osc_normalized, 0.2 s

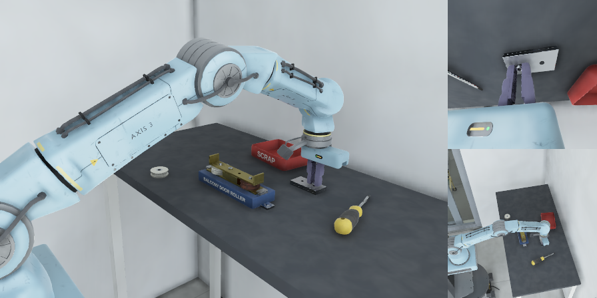R 734 -35 27, 0 0 -100, -6 100 0, 10. Base. Camera 9 -577 412, 60 73 -33, 77 -63 1

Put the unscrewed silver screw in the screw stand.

[0.000, -0.001, 0.017, 0.000, 0.000, 0.000, 1.00, 0.000, 0.000, 0.000]
